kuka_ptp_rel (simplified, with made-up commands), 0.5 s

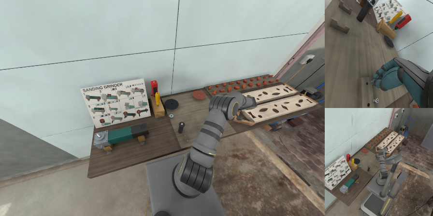R joints 41 55 -35 73 64 84 -138, 360 -368 39, 5 -4 -100, 69 73 0, 1, tips 13 32 104, 17 46 105, 3 46 105. Torso joints 586. Base. Camera 14 137 675, 63 -17 -76, -27 -96 0

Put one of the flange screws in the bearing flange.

PTP_REL {A1 -0.12, A2 -1.11, A3 -0.17, A4 -0.19, A5 -0.60, A6 0.75, A7 0.92}
GRIP(0.0)
